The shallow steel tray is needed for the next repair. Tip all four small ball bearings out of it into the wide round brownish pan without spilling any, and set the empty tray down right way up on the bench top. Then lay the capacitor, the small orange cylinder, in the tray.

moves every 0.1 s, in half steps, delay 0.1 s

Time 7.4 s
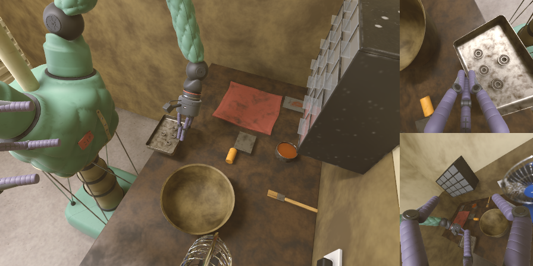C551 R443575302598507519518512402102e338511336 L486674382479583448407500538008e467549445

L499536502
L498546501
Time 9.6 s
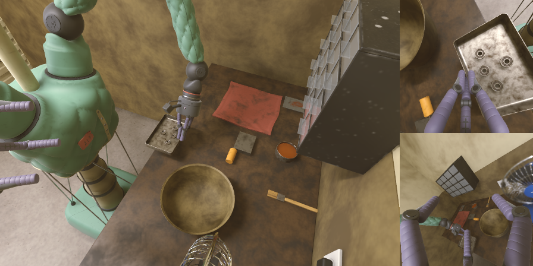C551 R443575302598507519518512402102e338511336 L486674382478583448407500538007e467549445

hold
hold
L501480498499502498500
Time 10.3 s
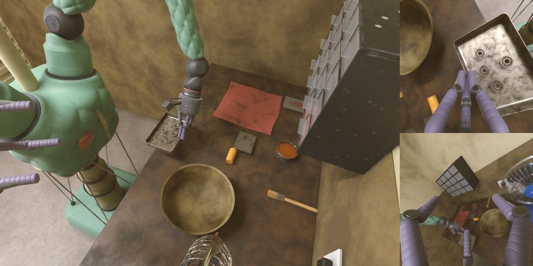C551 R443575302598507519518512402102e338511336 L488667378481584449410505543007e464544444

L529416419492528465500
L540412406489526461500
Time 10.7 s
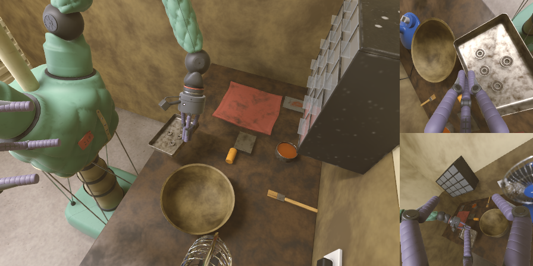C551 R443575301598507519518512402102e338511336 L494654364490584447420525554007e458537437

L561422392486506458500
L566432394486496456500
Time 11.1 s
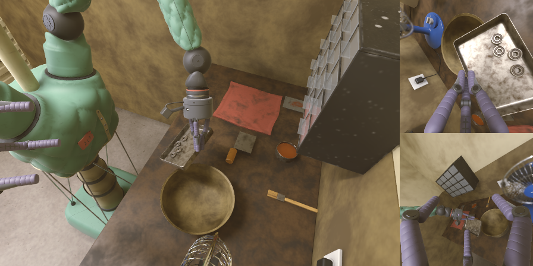C551 R443575301598507519518512402102e338511336 L504643346510580441429547552007e455535430

L562456416488476458500
L548464435492474463500
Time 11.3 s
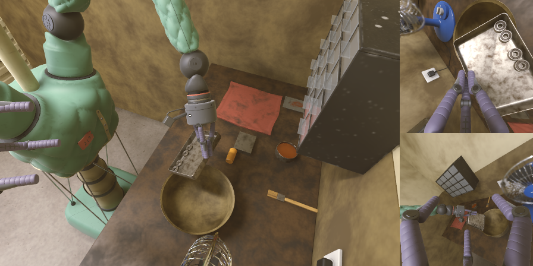C551 R443575301598507519518512402102e338511336 L510640338523576439432557546007e454535426

L536472451495474468500
L527478461496474470500
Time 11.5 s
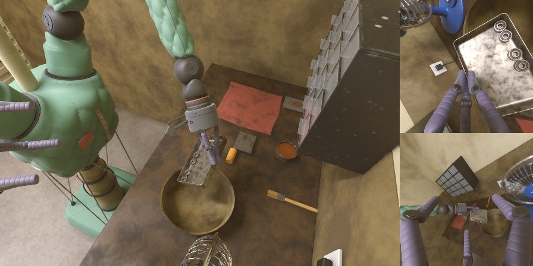C551 R443575301598507519518512402102e338511336 L513637333534572440435565540007e451537423

L521482465499472467500e444552470
L514484467501470465500
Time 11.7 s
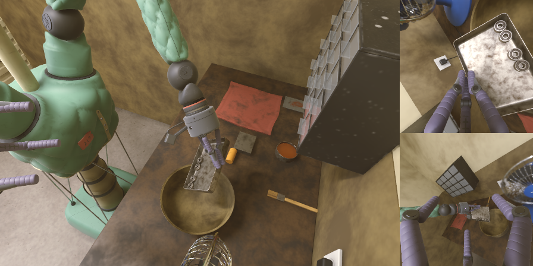C551 R443575301598507519518512402102e338511336 L516636330545568442438570535007e447541421

L502488470504468463500
L490494478508468460500
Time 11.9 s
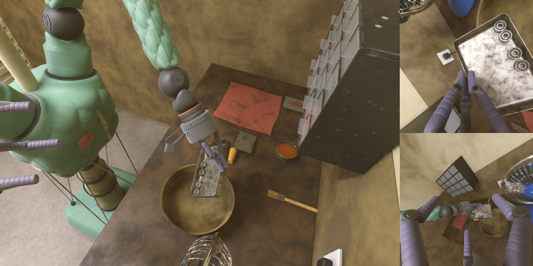C551 R443575301598507519518512402102e338511336 L516635327556564447443576531007e442545418

L480500487512470459500
L469506492514472459500
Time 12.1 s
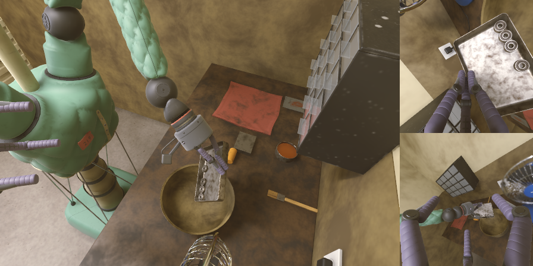C551 R443575301598507519518512402102e338511336 L515635325567558454449581528007e439547414

L463510494518476460500
L458516491520480459500
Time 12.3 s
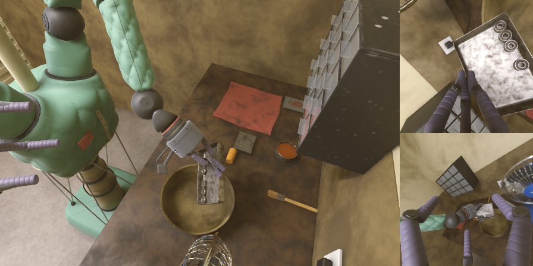C551 R443575301598507519518512402102e338511336 L513636325577552462457585529007e436550410

L455524486524486458500
L451528480526492458500
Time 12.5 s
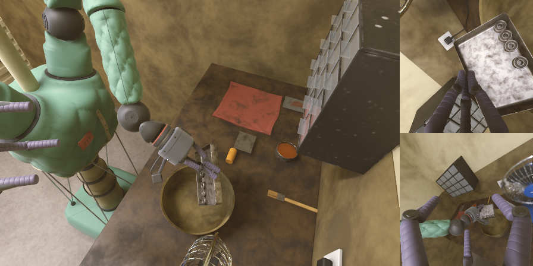C551 R443575301598507519518512402102e338511336 L509638323584545469465588532007e434553404

L449532479528500457500
L446532478528506457500
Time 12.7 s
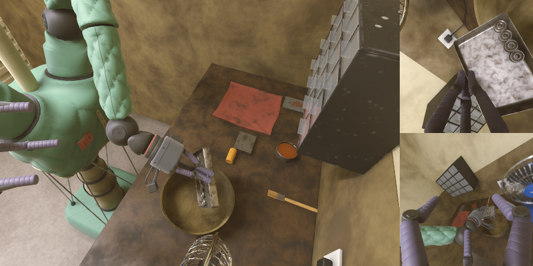C551 R443575301598507519518512402102e338511336 L505641321589537473475589539007e432558398

L444532478526510458500
L443530481526510458500
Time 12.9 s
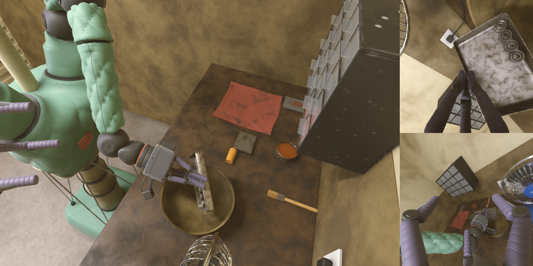C551 R443575301598507519518512402102e338511336 L501644319592528473487588546007e431563394

L441528481526508458500
L441526483523506456500
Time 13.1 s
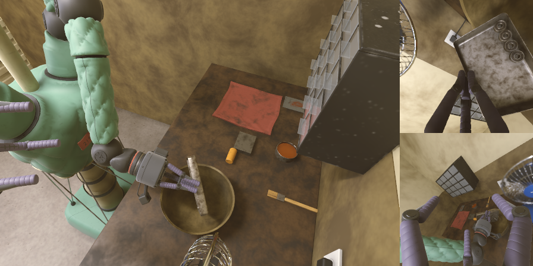C551 R443575301598507519518512402102e338511336 L496646318594519473498585553007e429568390

L444522484523504454500
L447520488521502455500
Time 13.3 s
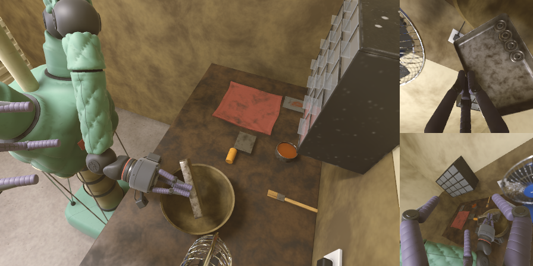C551 R443575301598507519518512402102e338511336 L492648316596509472509581558007e427574386

L452518491517500458500
L460514492512500461500
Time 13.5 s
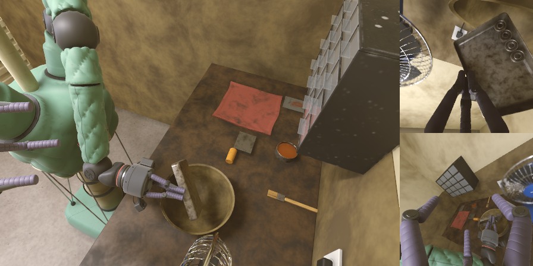C551 R443575301598507519518512402102e338511336 L488650315596498472519576562007e425580383

L469510494510500468500
L479508498506500478500
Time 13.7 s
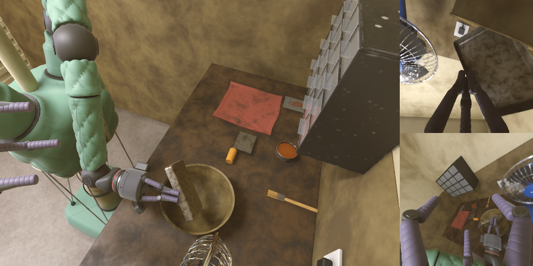C551 R443575301598507519518512402102e338511336 L485652314596490472526571565007e424585380

L487504499505500486500
hold
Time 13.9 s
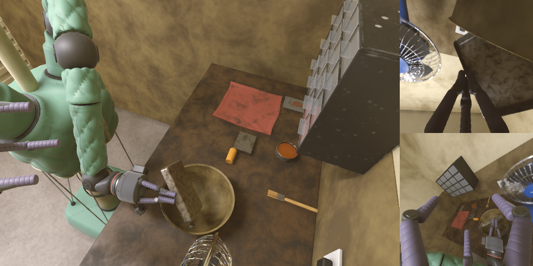C551 R443575301598507519518512402102e338511336 L484652314595486472530569566007e424588379

hold
L499496502499500498500
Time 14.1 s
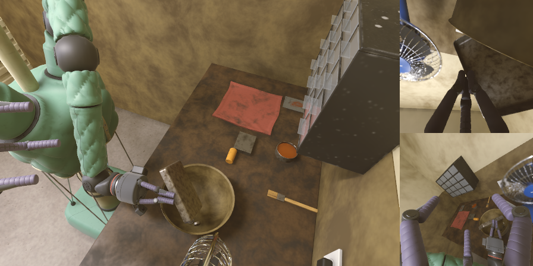C551 R443575301598507519518512402102e338511336 L484653314595485472531569566007e424589379

hold
hold
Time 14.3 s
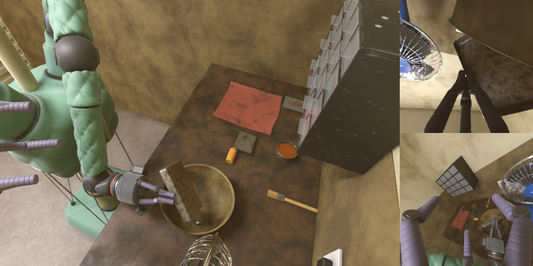C551 R443575301598507519518512402102e338511336 L484653314595484472531569566007e424589379

hold
hold
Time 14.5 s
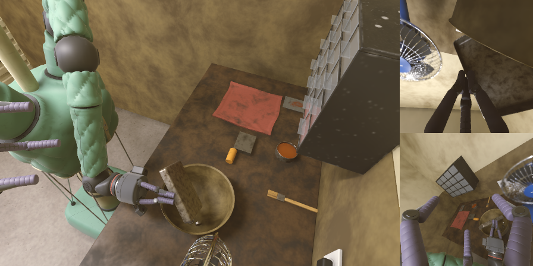C551 R443575301598507519518512402102e338511336 L484653314595484472531569566007e424589379

hold
L499496504
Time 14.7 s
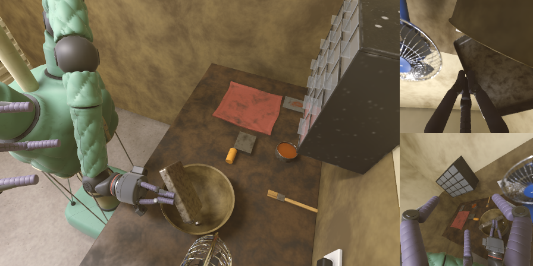C551 R443575301598507519518512402102e338511336 L484653314595484472531569566007e424589379

hold
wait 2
L504492505500500506500
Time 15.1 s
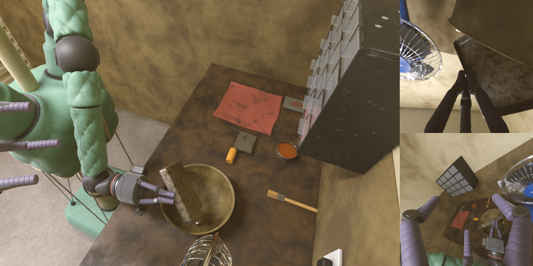C551 R443575301598507519518512402102e338511336 L484653314595484472531569566007e424589379

L510488507497500513500
L519482509494502522500
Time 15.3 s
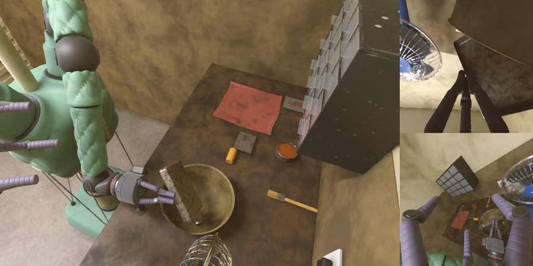C551 R443575301598507519518512402102e338511336 L484652314595486472530569566007e424587380

L528480511490502530500
L537478515485500537500
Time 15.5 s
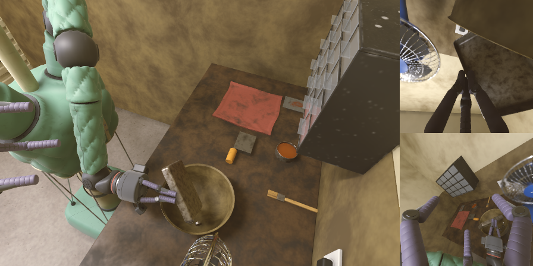C551 R443575301598507519518512402102e338511336 L486651314596491472526572564007e425583382

L544476517483498542500
L551474519479496545500
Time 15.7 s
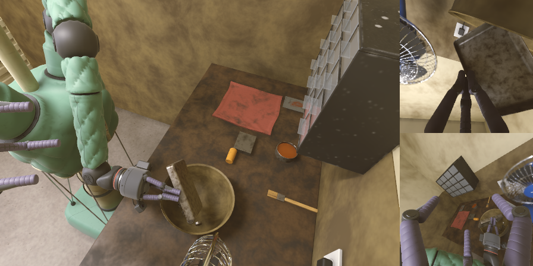C551 R443575301598507519518512402102e338511336 L489650315596500472518577561007e426577384

L553470520477496546500
L554466524475494544500
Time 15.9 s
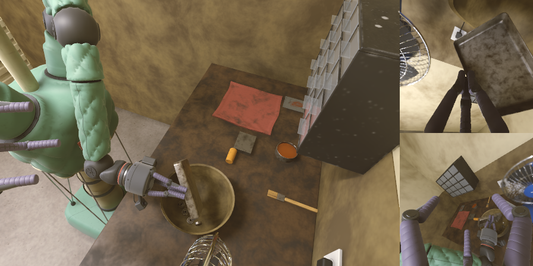C551 R443575301598507519518512402102e338511336 L493648317595511472507582557007e428571388

L555462526474492542500
L553460527474492540500
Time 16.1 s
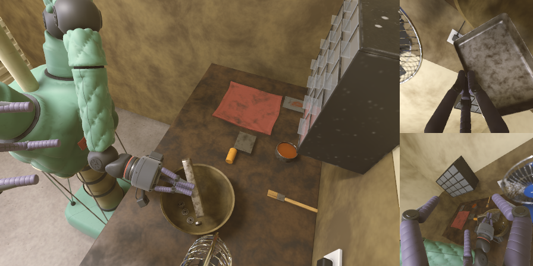C551 R443575301598507519518512402102e338511336 L498646318594521473495586551007e430565392

L551458527472492541500
L547460528472496541500
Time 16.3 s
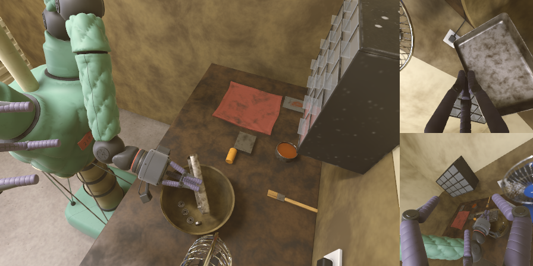C551 R443575301598507519518512402102e338511336 L502643320592530473484588544007e432560396

L547460528472500541500
L544464525474508542500
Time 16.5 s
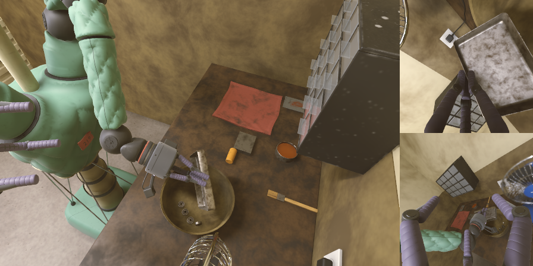C551 R443575301598507519518512402102e338511336 L506640322588538471473589537007e433555402

L541470522476514542500
L537474515480520541500
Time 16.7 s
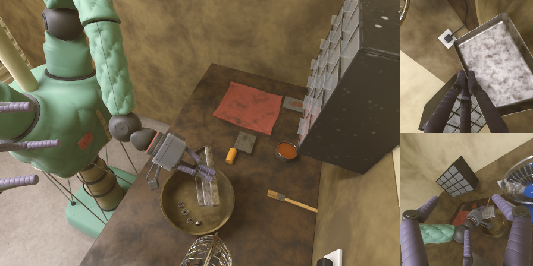C551 R443575301598507519518512402102e338511336 L510637324582546467463588531007e435551407

L532480512484526540500
L528484513486528539500
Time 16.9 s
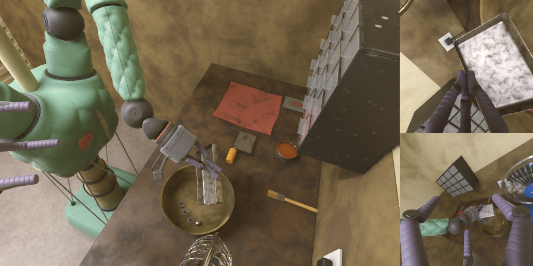C551 R443575301598507519518512402102e338511336 L513636325574553459455585528007e438548412

L520492519490530538500
L509500526492532538500
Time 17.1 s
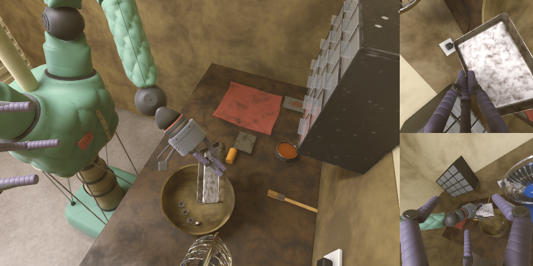C551 R443575301598507519518512402102e338511336 L516635326565559452448580529007e440546416

L501504533496532537500
L492508538497530534500
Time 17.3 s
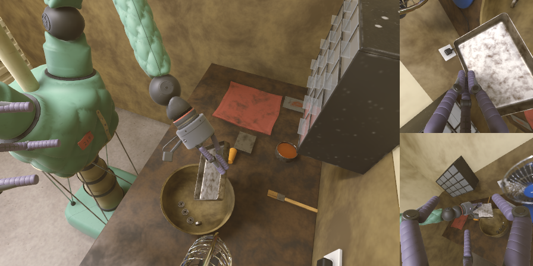C551 R443575301598507519518512402102e338511336 L517635328554564445443575532007e444544420

L486510539500528531500
L478516541502526531500e562462522
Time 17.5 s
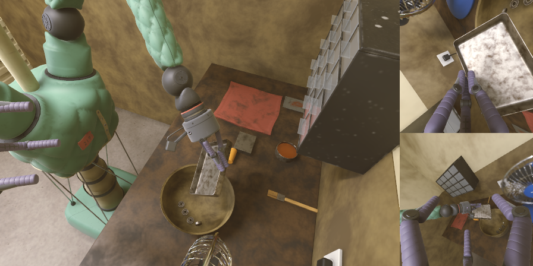C551 R443575301598507519518512402102e338511336 L516636331542569441439570537007e449540422

L469522552505528534500e555474526
L460528565508526537500
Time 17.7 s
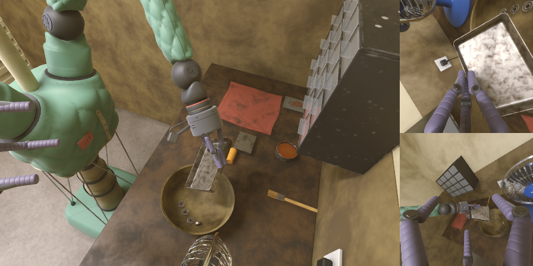C551 R443575301598507519518512402102e338511336 L515637333532572438436564542007e454537424

L452534582513524540500
L446540596516520543500
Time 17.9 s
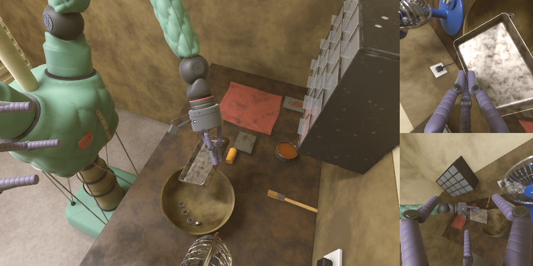C551 R443575301598507519518512402102e338511336 L512640338519576438433556548007e457536427

L443548607517512545500
L444554613517504547500
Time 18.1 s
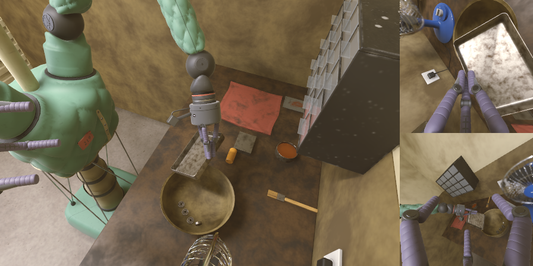C551 R443575301598507519518512402102e338511336 L507644346507580441430546554007e458536431

L449562614517494545500
L456564610514484544500
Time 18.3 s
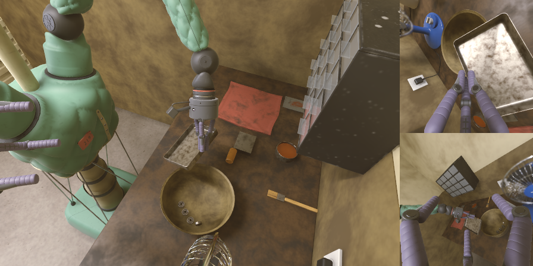C551 R443575301598507519518512402102e338511336 L502648355495583444425534557007e460538434

L465564599514476542500
L474560584511472540500
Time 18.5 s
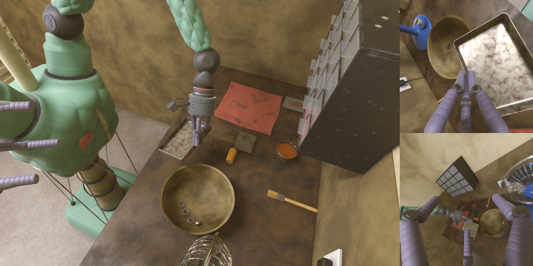C551 R443575301598507519518512402102e338511336 L499654364487584447419522554007e462540438

L481556566510468537500
L485560552507470531500
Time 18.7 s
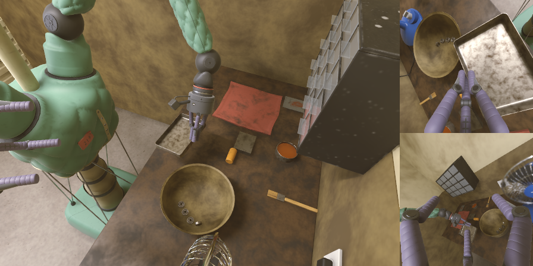C551 R443575302598507519518512402102e338511336 L497659371482584449413511548007e464543440

L488582541
L491602534503488510500
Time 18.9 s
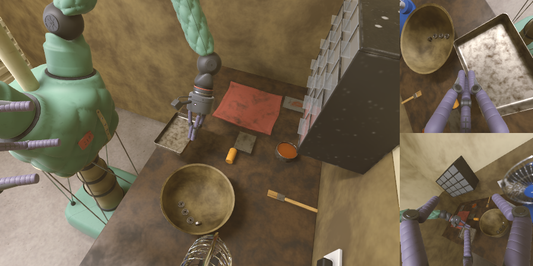C551 R443575302598507519518512402102e338511336 L496664375479583449409502541007e467547442

L494608522
L495596514
